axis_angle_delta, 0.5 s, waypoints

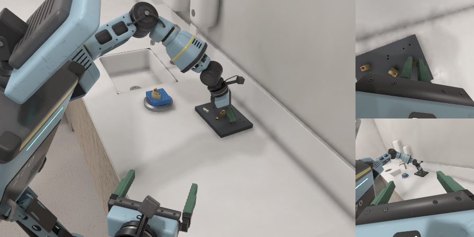R 488 -151 400, 3 100 -7, 100 -3 1, 110. L 583 572 54, 48 7 -88, 12 -99 -1, 15. Base. Camera 604 -612 917, -16 78 -61, 97 23 5

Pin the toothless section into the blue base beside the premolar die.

right position: 0.0 0.0 0.0
left position: -2.8 0.6 5.6; rotation: -0.16 0.19 0.97 1.5; gripper: 0.0
base: 0.0 0.0 0.0
